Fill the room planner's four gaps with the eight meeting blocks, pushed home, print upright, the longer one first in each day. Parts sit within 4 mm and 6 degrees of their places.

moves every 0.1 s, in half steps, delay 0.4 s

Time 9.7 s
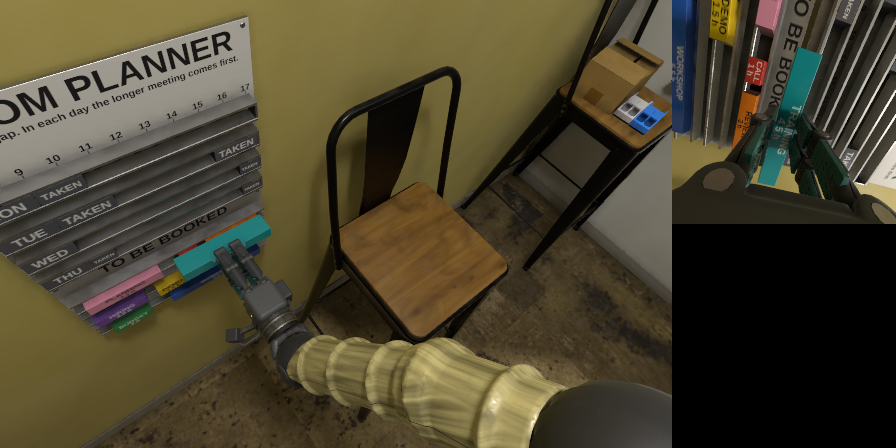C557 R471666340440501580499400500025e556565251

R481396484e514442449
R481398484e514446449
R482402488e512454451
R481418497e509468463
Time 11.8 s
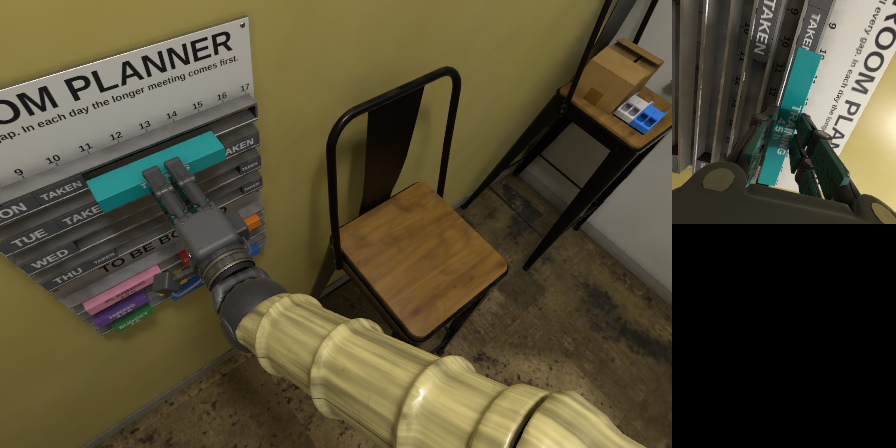C557 R456613339440499580500400499025e559539228

R494500508
R494500508
R493500506
R493498506
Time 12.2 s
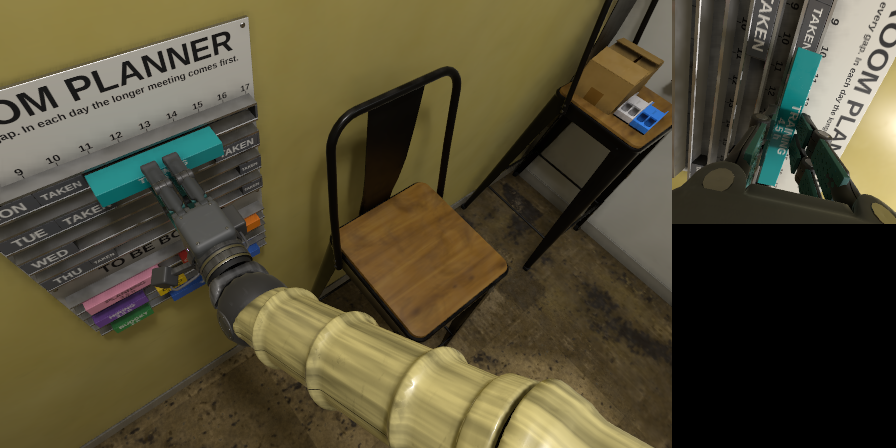C557 R455613341440499580500400499025e559540229

R491498506
R492500508
R494500508
R493498506
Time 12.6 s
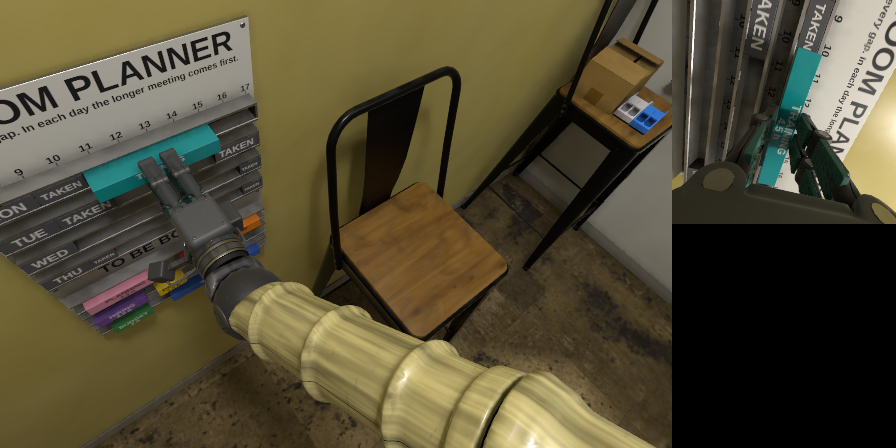C557 R454613343440499580500400499025e558542230

R493498506
R494500508
R494500508
R495500505
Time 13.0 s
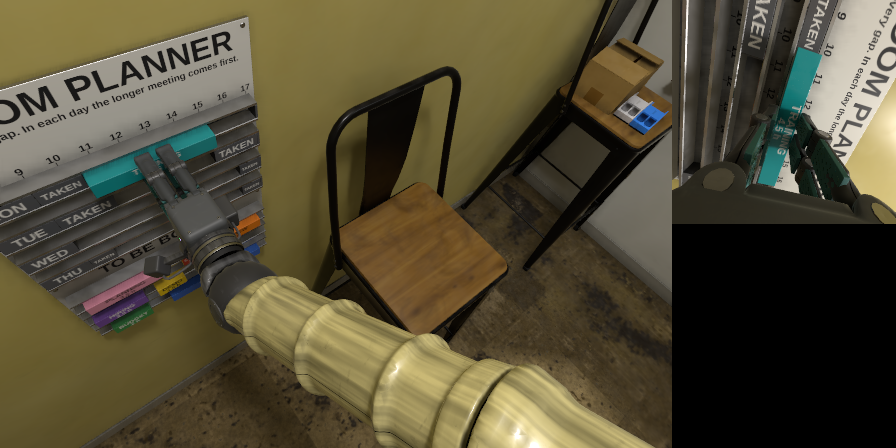C557 R452613345440499580500400499025e557543231

hold
R498498500
hold
hold
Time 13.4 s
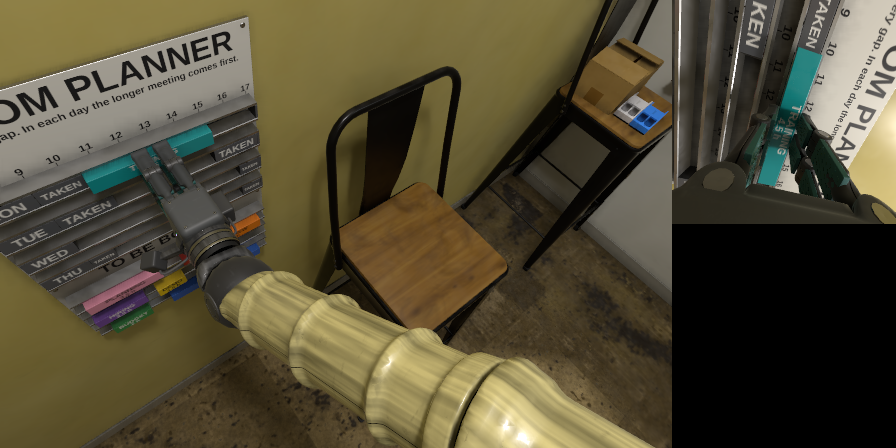C557 R451613347440499580501400499025e557545232

R499498502500500500515
hold
R498500500
hold
hold
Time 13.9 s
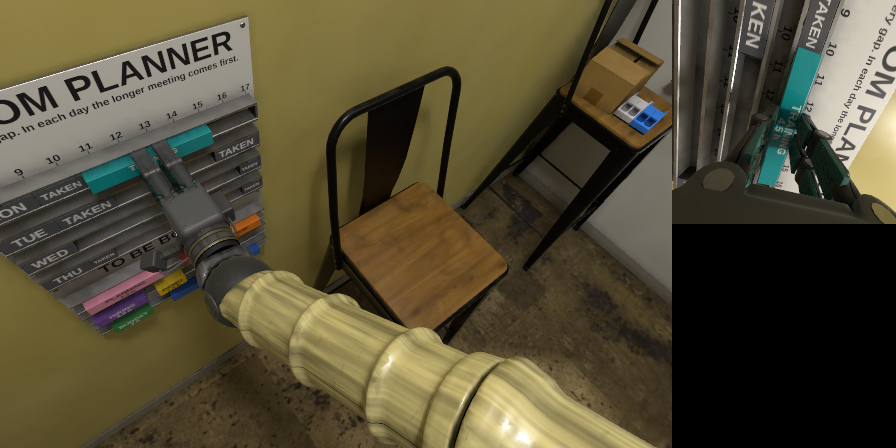C557 R451613347440499580500400499025e557545232

hold
R510500489
R517502477e504484484
R522508464
R518526456
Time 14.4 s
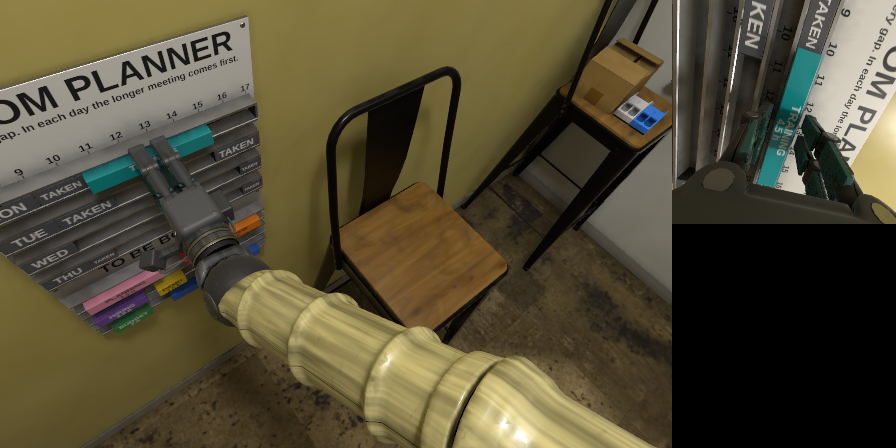C557 R450613347440499580500400499041e556545233

R505554462e503510514
R488582468e497536538
R475598475e477550539
R469602475e477560549
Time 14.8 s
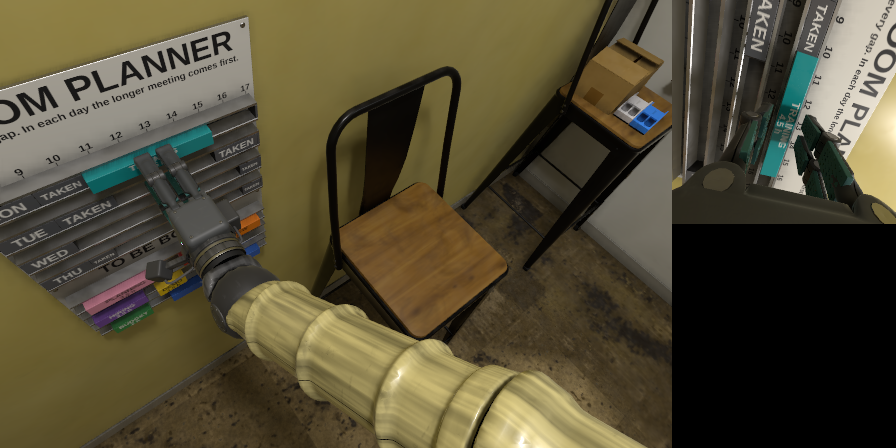C557 R453614342440499580500400499041e557542230

R468600473e483568556
R471600476e479570549
R471602476e488578557
R469600475e484578550
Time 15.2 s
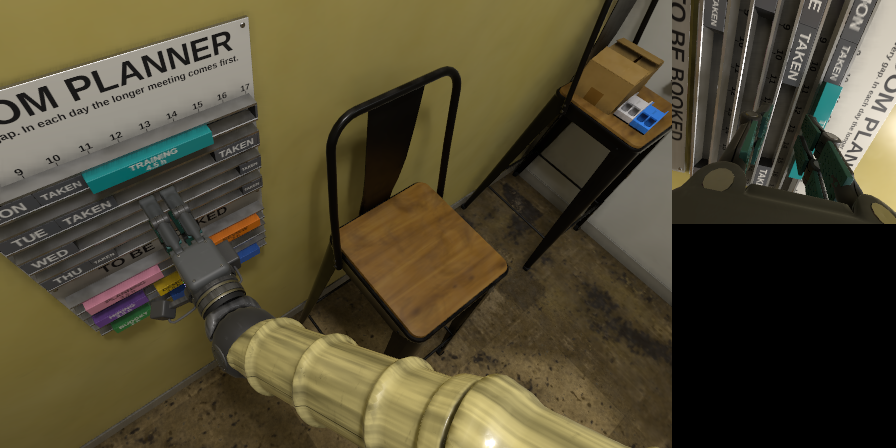C557 R452629335440499580500400499041e556548235

R472600478e473580538
R471598476e484586543
R471602474498500499500e484590541
R471602476e488596540
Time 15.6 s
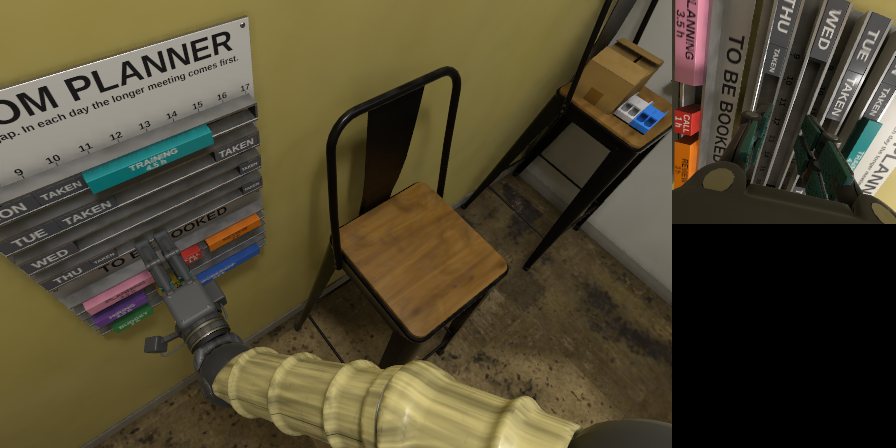C557 R445651329440499580500400499041e552563247

R469598475e489600538
R471600476
R471600476e480600519
R471598474e489608521
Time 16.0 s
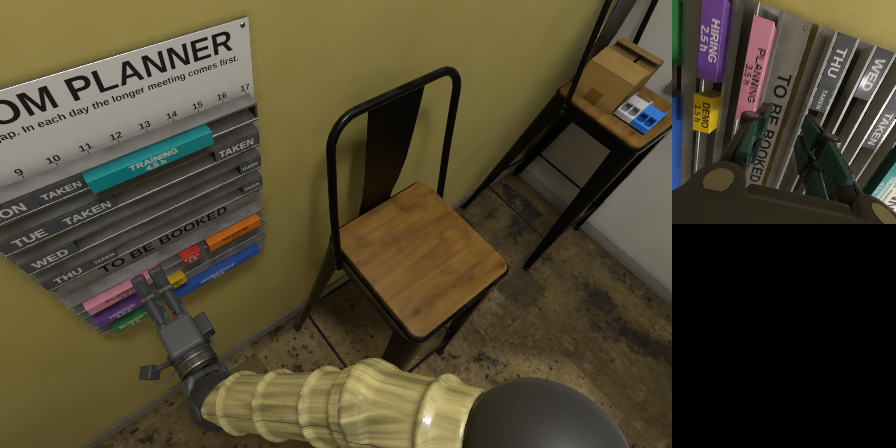C557 R439674325440500580500400500041e547582256

R472596480e487604514
R472584487e498604515
R472562497e501584510
R478540510
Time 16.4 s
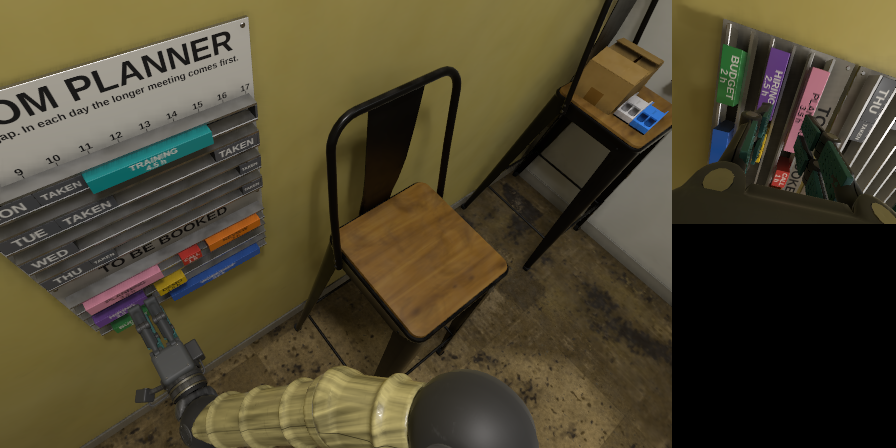C557 R432695319440500580500400500041e543603262

R483516513
R489504507
R497498505
hold
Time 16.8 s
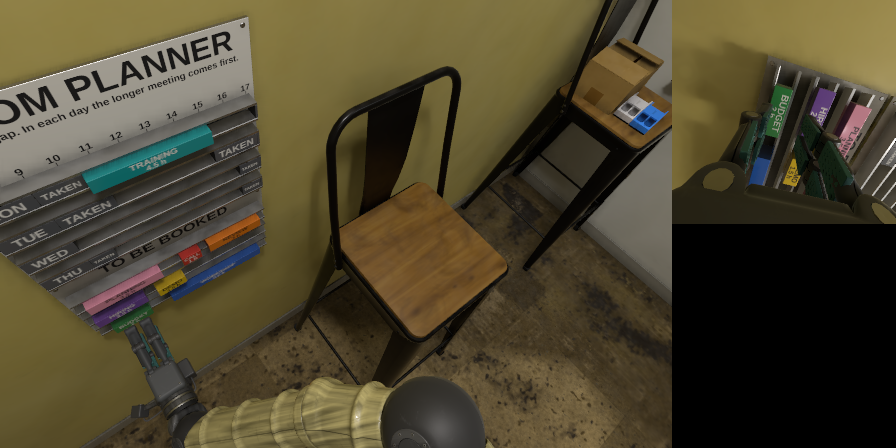C557 R425714317440500580500400500041e542625265

hold
hold
hold
R493500506
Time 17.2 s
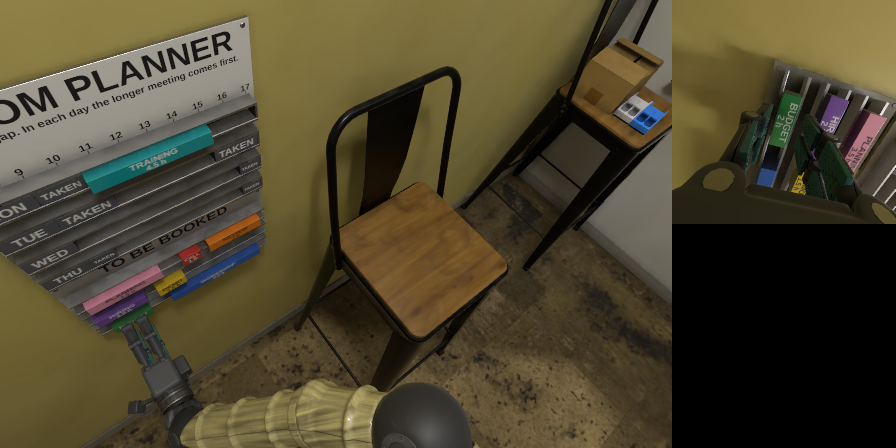C557 R423716319440500580500400500041e540629264

R486500512
R483500515500498498500
R486498516
R489496513500500500500
R494500508
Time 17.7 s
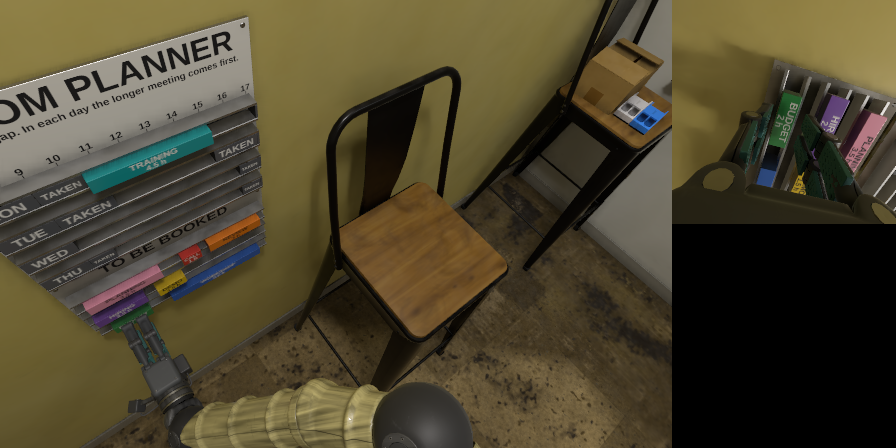C557 R422715319440500580500400500040e540629264

hold
hold
R500498500500500500460
hold
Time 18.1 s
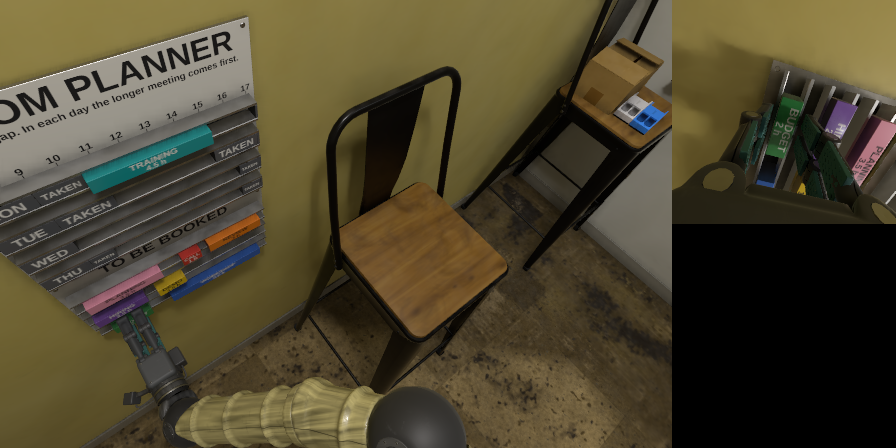C557 R419715322439501580499400500041e539631263

hold
hold
hold
hold
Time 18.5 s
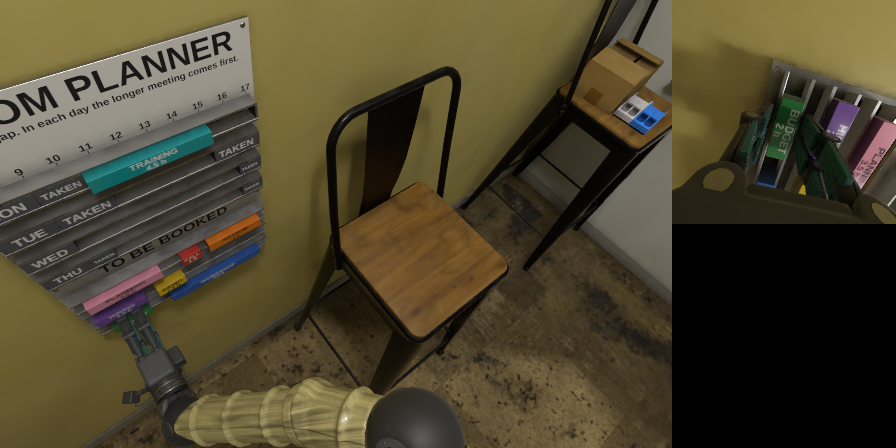C557 R419716323439501580499400500038e539631263

R505500495
R511500487
R515500480
R518500475
R521500470
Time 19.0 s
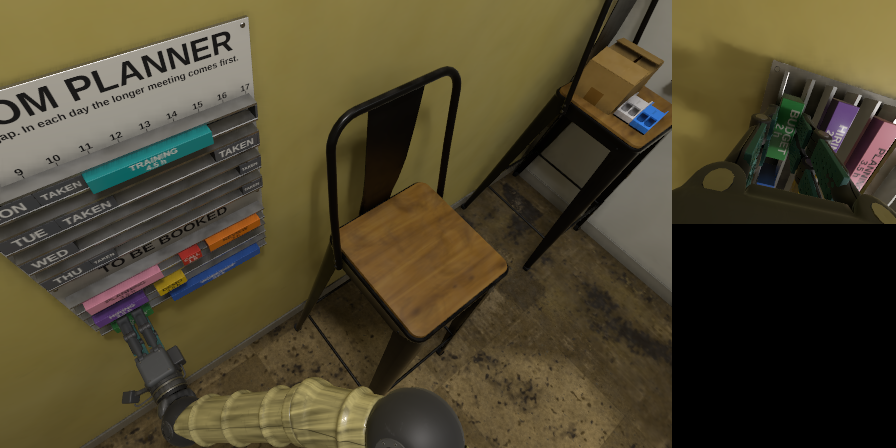C557 R419715323439501580499400500025e539631263

R527498466
R533490467
R539478474
R547452496
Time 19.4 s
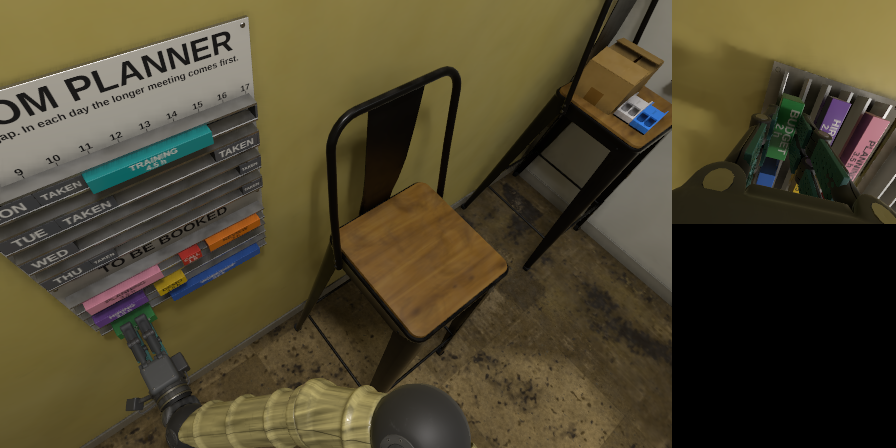C557 R423715318439501580499400500025e541628264

R550428518
R552410534
R551406539
R552404542
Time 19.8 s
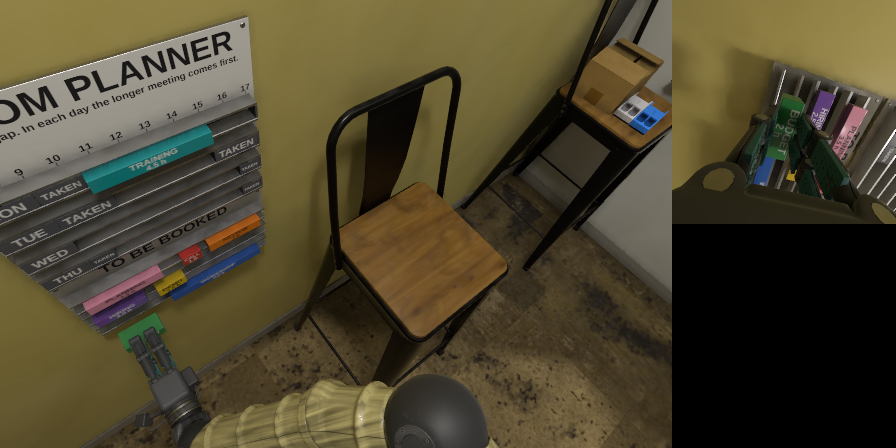C557 R429713312439501580499400500025e544623266

R552406541
R552404541
R550404541e561422497
R550406543e563426494
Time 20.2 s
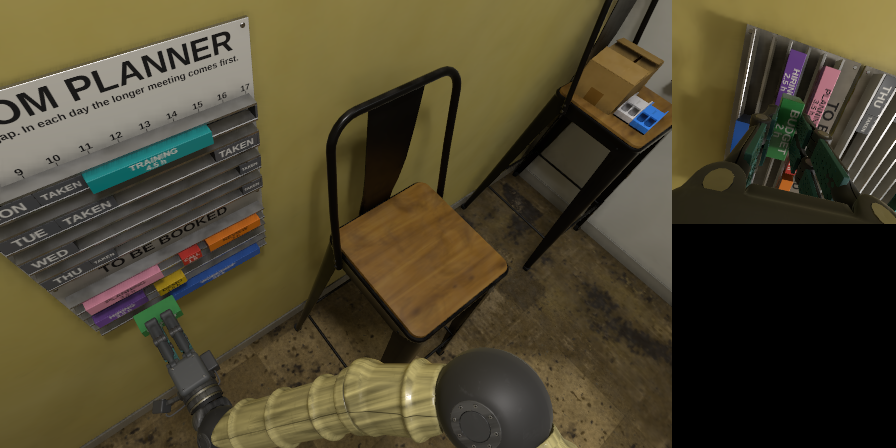C557 R440696317439501580499400500025e556606269

R552406541e564430492
R552408541e568434491
R552404541e567436487
R551406539e566440485
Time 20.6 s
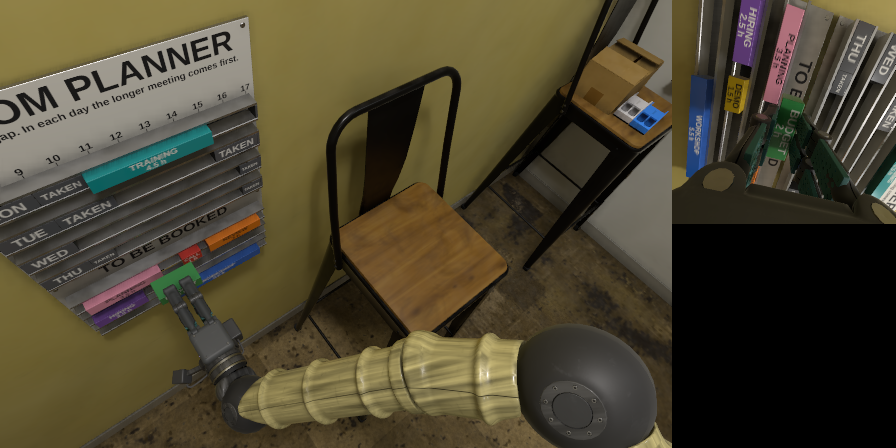C557 R452676326439501580499400500025e570589270

R552406541502500501500e566444483
R552406541
R550408541
R551406539
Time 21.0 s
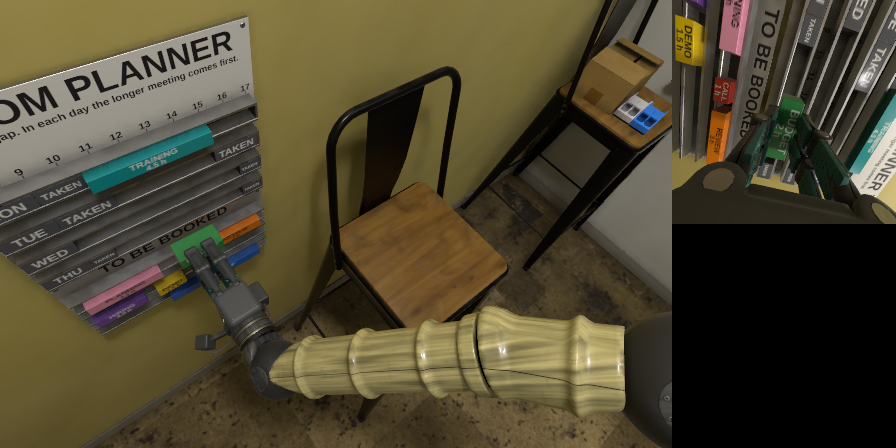C557 R463656335439501580499400500025e584574268

R549408539
R545414538
R537424538
R520446538
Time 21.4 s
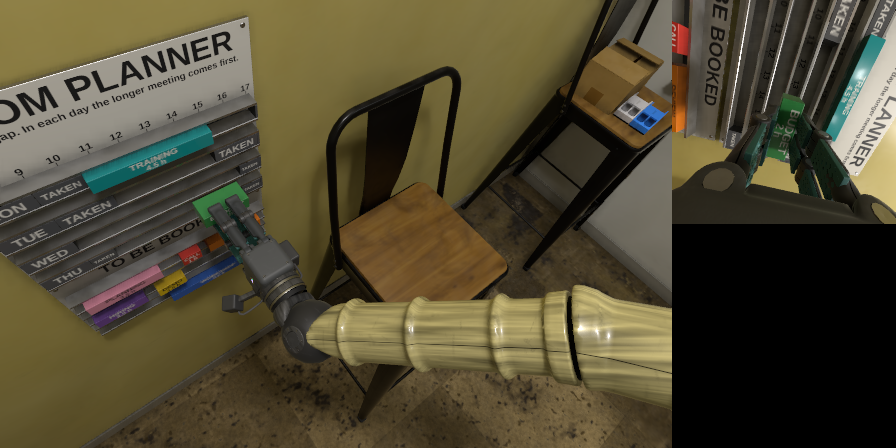C557 R474635344439500580500400499025e599563264

R500470533
R492488525
R491496513
R495498505
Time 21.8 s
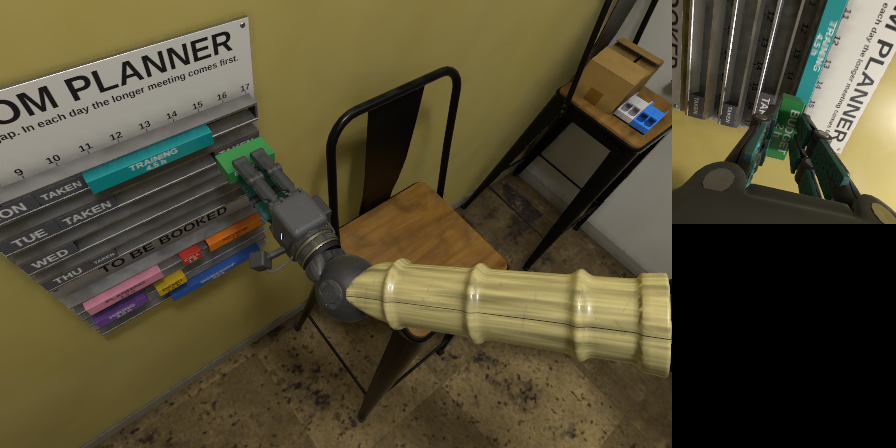C557 R484617352439500580500400499025e611555259

hold
hold
hold
hold
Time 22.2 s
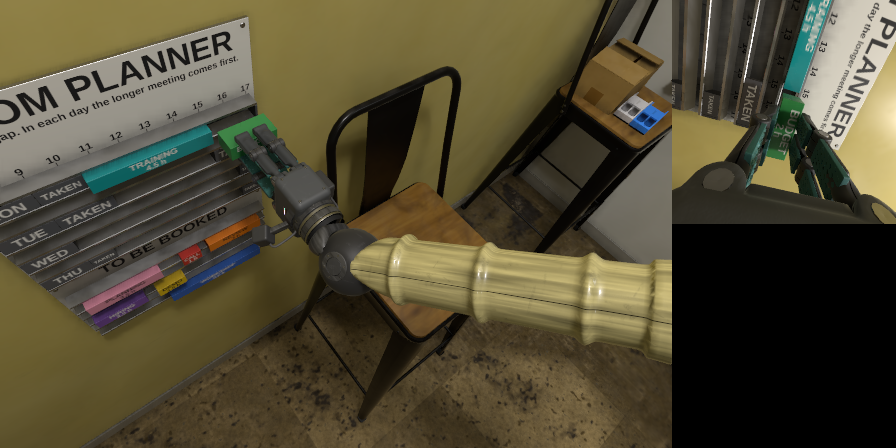C557 R484613358439500580500400499025e610555259

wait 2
R496500499
R494502500
R493502504
R491500506
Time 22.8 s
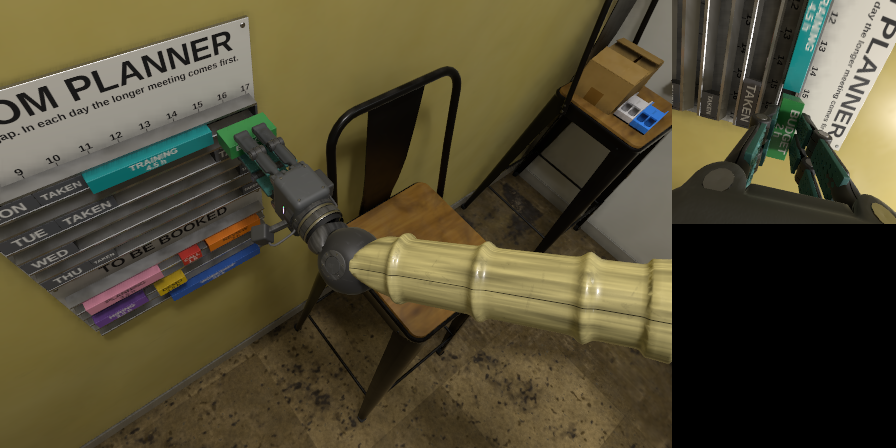C557 R483613358439500580500400499025e610555259

R491500506
R493498506
R493498506
R493498506
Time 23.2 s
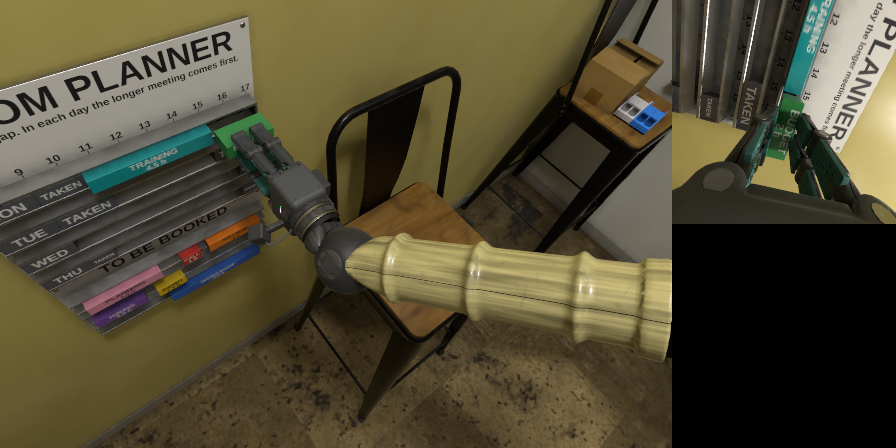C557 R482613359439500580500400499025e609556260

R493500506
R494500508
R494498508
R494498508
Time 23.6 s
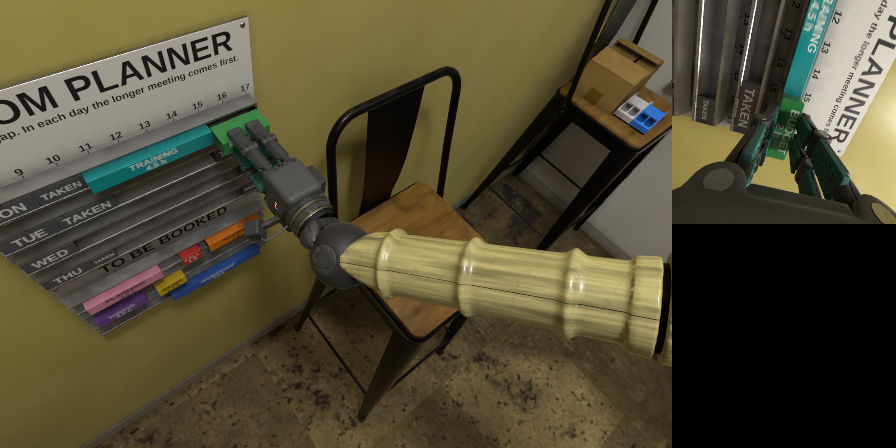C557 R481613360439500580500400499025e607557260

R493500506
R491500506
R492500508
R494500508
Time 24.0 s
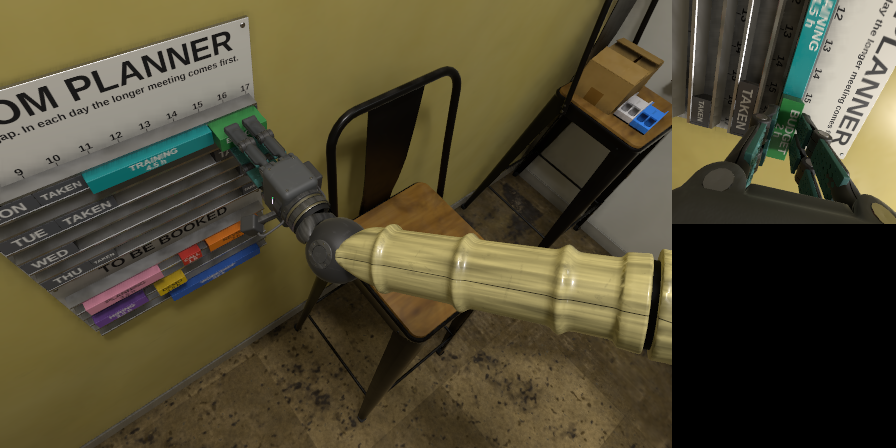C557 R479613362439500580500400499025e606558261

R493498506
R493498506
R494500508
R494500508
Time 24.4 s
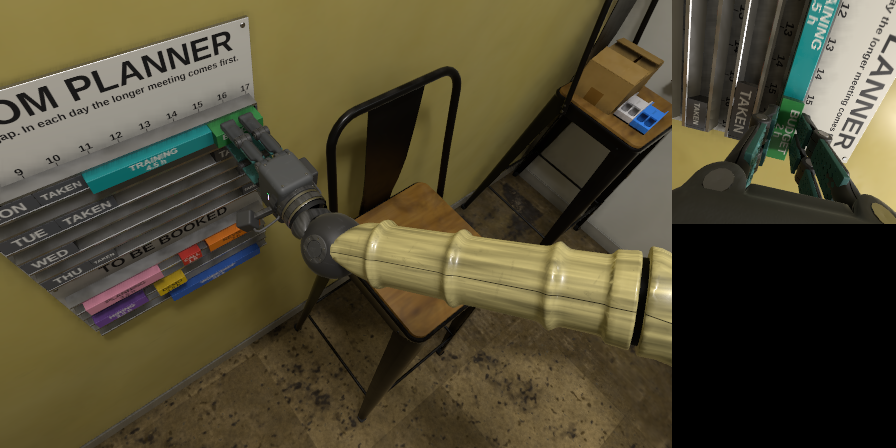C557 R478613364439500580500400499025e604559262

R496498507
R497500505
hold
hold
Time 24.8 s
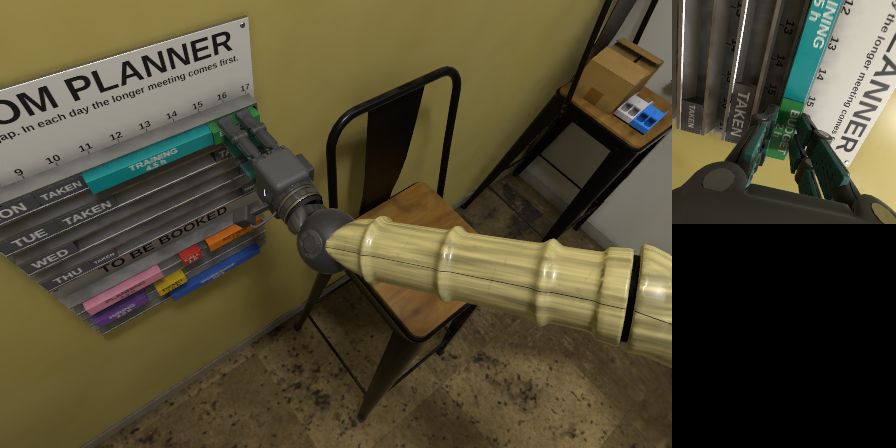C557 R476613365439500580500400499025e603560262

R499500502500500500515
hold
R498500500
hold
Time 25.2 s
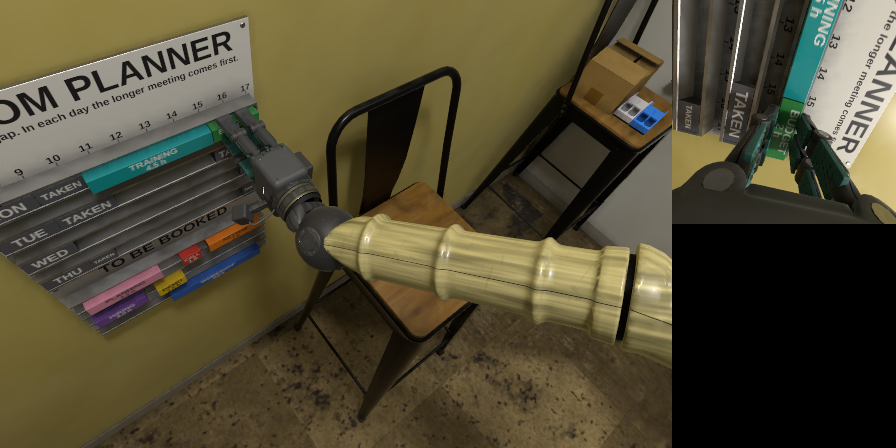C557 R476613366439499580500400499025e602560262

hold
hold
hold
R508500490
R517502477
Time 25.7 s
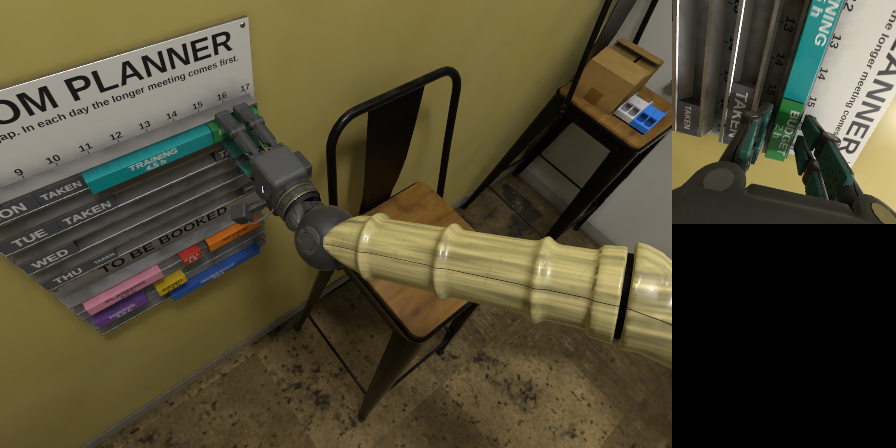C557 R476613366439499580500400499040e602560263

R524508465e522482488
R527520460
R516552467
R505582478
R495602489
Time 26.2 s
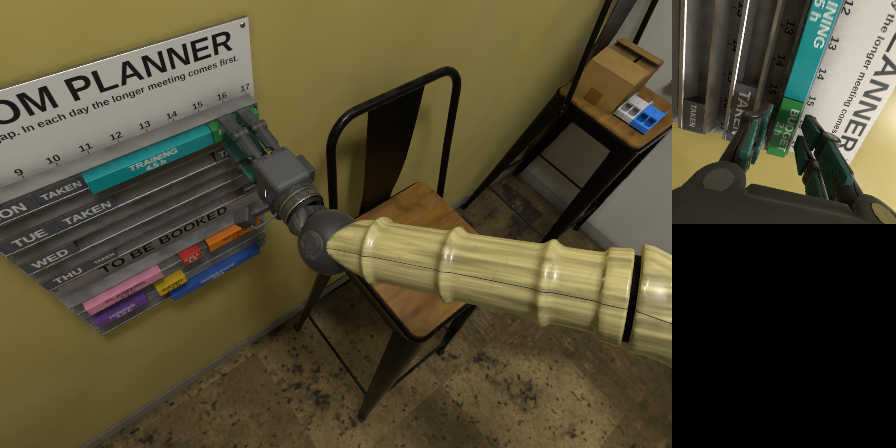C557 R477614364440500580500400499040e604559262

R492606492
R490604492500500500500
R490604492e471558530
R490606492
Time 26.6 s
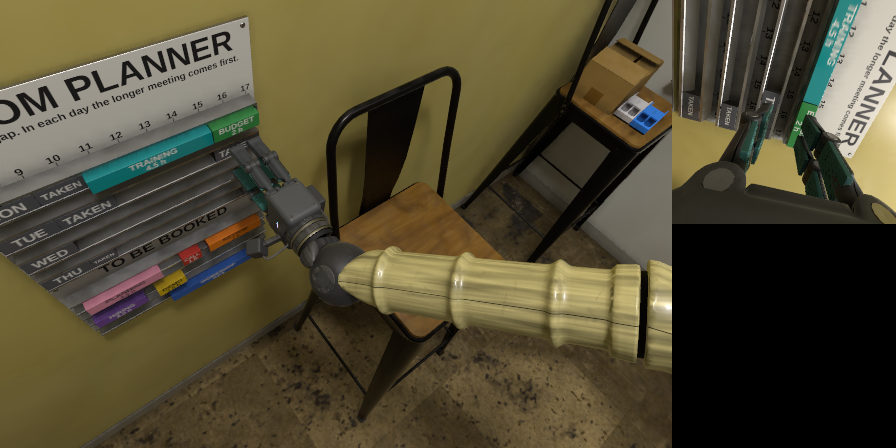C557 R481624357439500580500400499040e606561263

R489606490
R492606492
R492604492
R488598495
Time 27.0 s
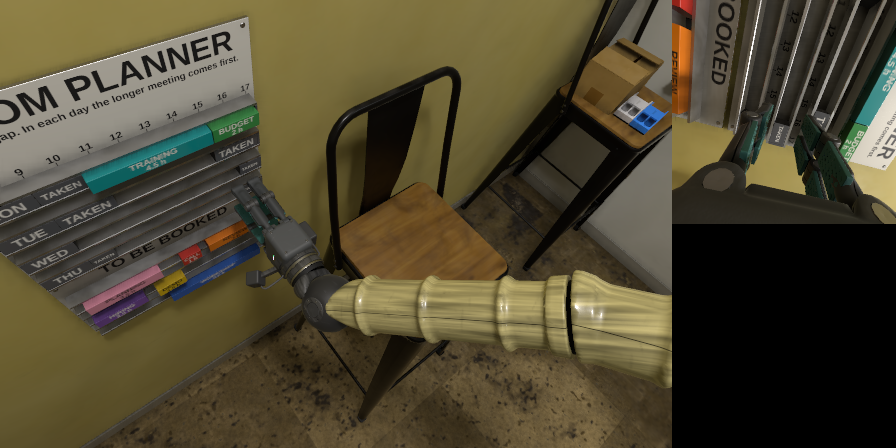C557 R480647356440500580500400500040e602574271

R485588498
R485564506
R485540514
R487516514
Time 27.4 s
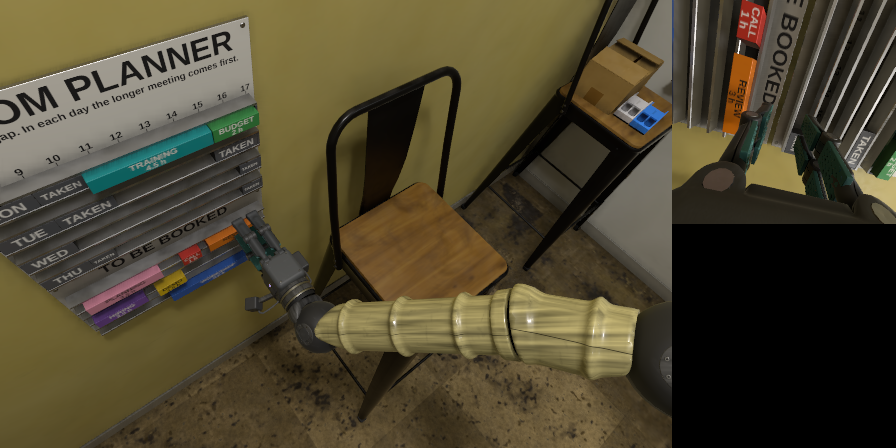C557 R478670354440500580500400499040e596589277

R490506509498500499500
hold
hold
hold
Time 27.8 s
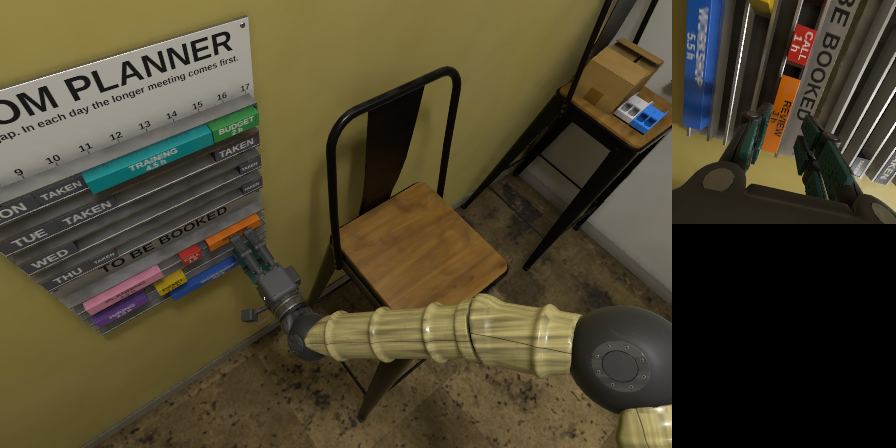C557 R474685356439500580500400499040e590602280

hold
hold
R493500506
R488500511
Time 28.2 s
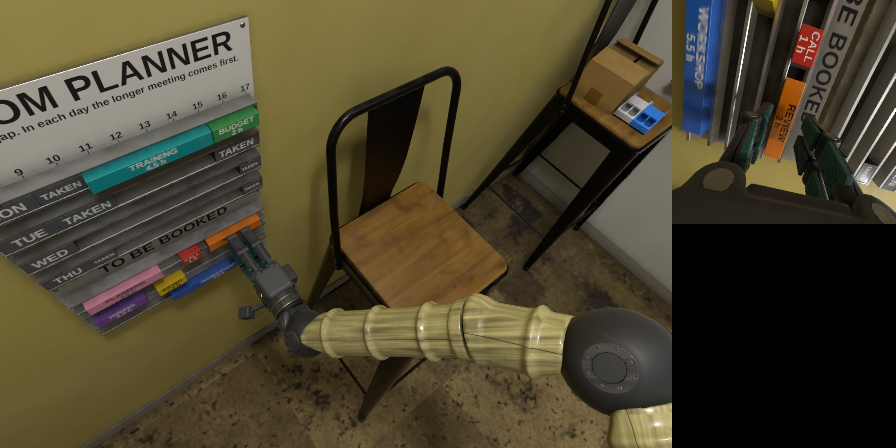C557 R473685357440501580499400500040e589602279

R486502516
R486502518
R489502513
R493500506
R496500501
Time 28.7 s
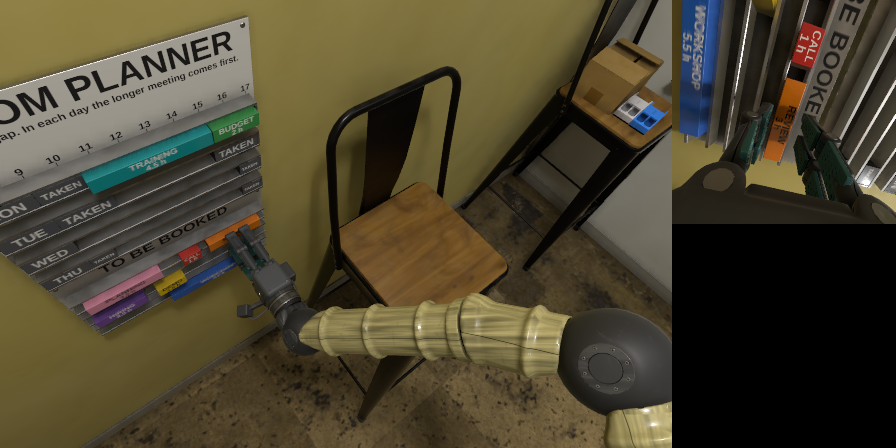C557 R472685358439501580499400500040e588603279

hold
hold
R500498500500500500460
hold
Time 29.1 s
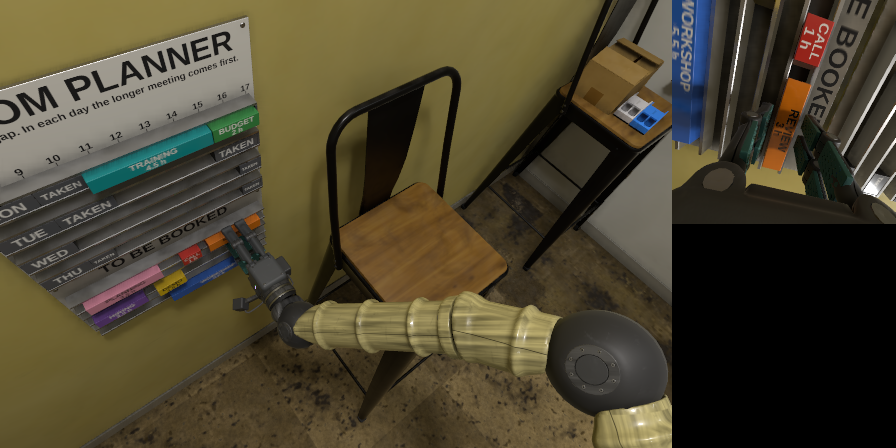C557 R469686361440501580499400500040e586604279

hold
hold
hold
hold
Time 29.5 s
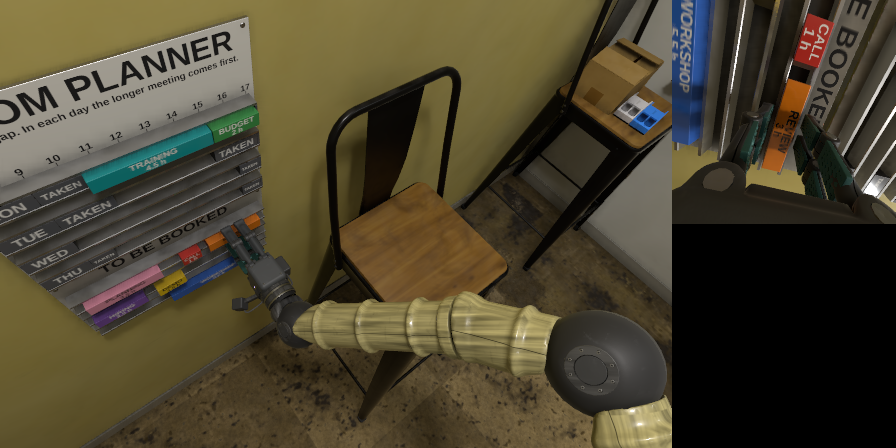C557 R469685361440501580499400500032e586604279

R504500493
R509500487
R515500480
R519500477
R523500469e514482498
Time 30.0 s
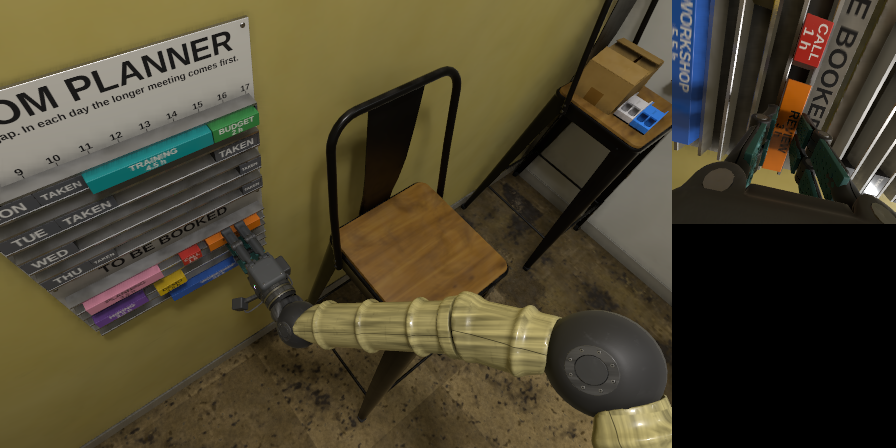C557 R469685361440501580499400500025e586604279

R527498466
R524488463
R519478460
R501452463
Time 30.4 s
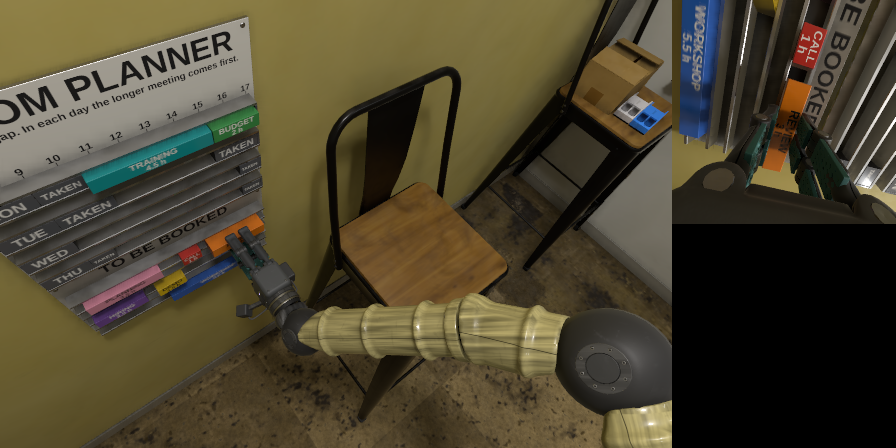C557 R472686357440500580499400500025e589603280

R483424465
R471408468
R468404471
R464400474502500501500
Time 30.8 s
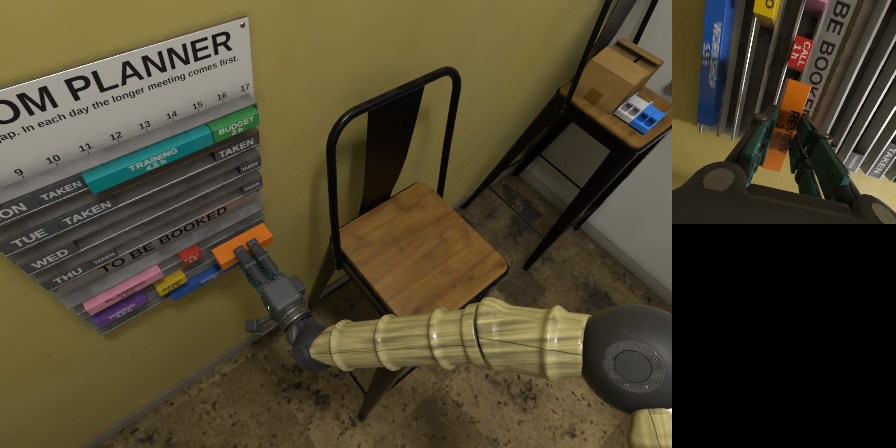C557 R478684349440501580499400501025e593597279

R462402473
R464404474
R464400474e488432460
R467402475
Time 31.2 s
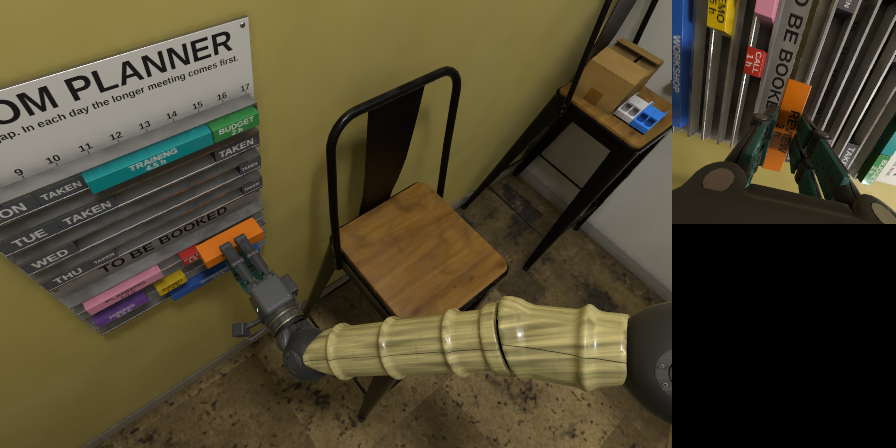C557 R473666342440501580499400500025e593583274

R465410478
R466430490
R470452504
R472474520
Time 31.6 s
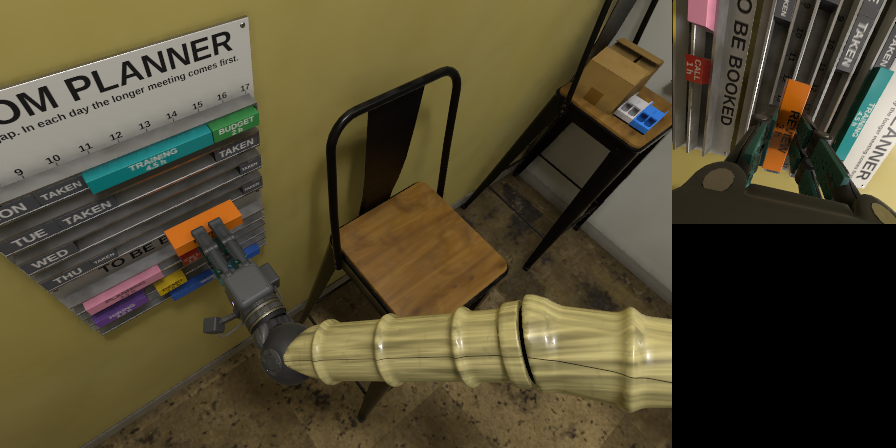C557 R465644337440500580500400499025e591570267

R475492525
R483500521
R491500513
hold
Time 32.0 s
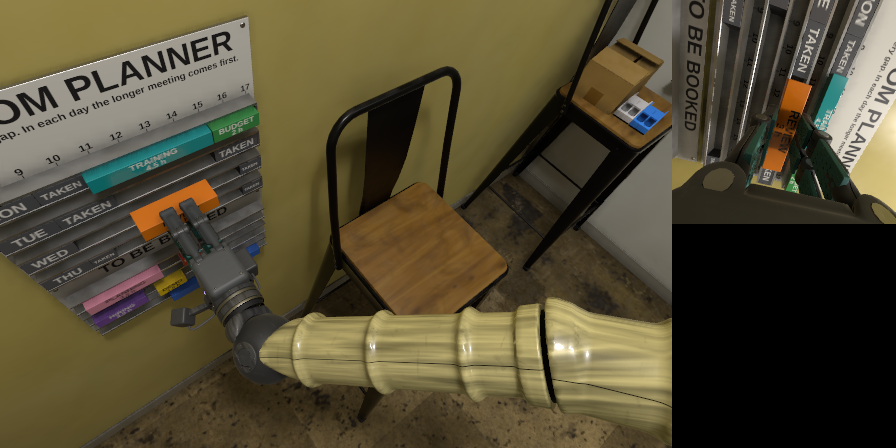C557 R458629335440500580500400500025e588561260

R500498500
hold
hold
hold
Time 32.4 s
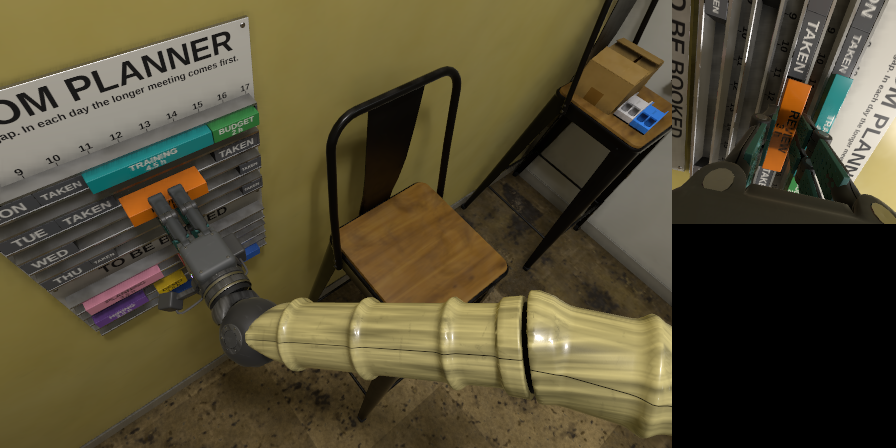C557 R454628339440500580500400500025e585563261

R498500500
R495500503502500501500
R491502506
R491502506
R493500506
R493498506
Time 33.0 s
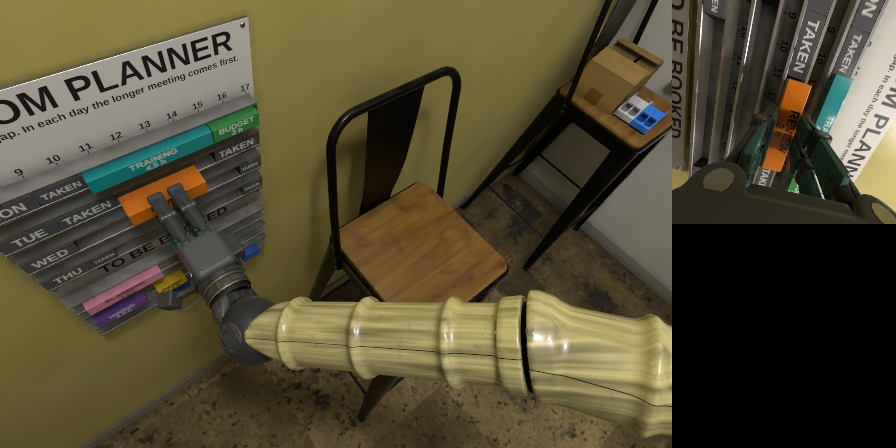C557 R453628339440499580500400499025e584564261

R494498508
R494500508
R493500506
R491500506
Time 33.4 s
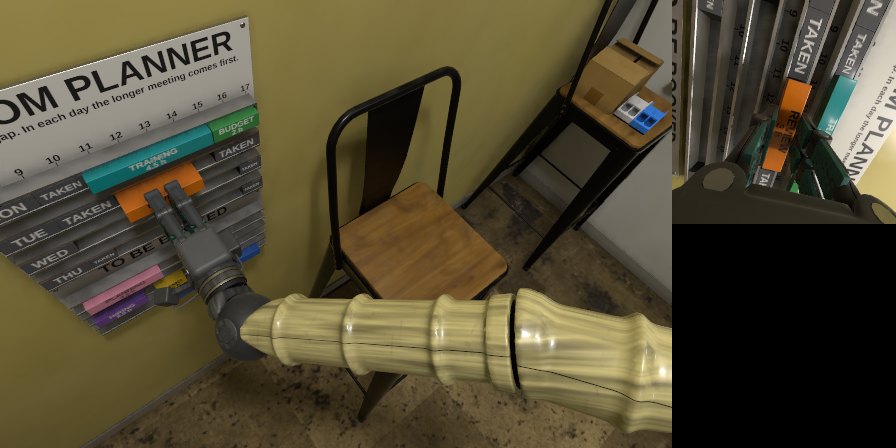C557 R452628341440498580500400498025e583565262

R492498508
R494500508
R494500508
R493498506
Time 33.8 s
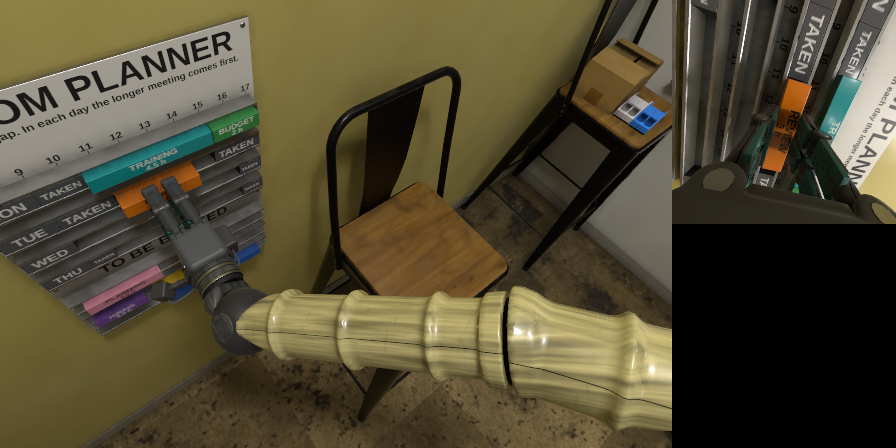C557 R450628343440498580500400498025e582566262

R493498506
R497498505
R499498502
hold
